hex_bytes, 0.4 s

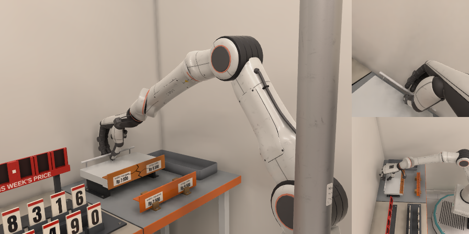R -265 372 1234, -23 95 19, -71 -30 63, 16, tips 21 47 176, 33 85 179, 9 85 178, -14 57 93, -30 55 84. Camera 474, -1 19 98, 100 4 0

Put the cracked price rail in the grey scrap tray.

8037F1701800800800CE38017D380380F8247FF800825800800800800800800800
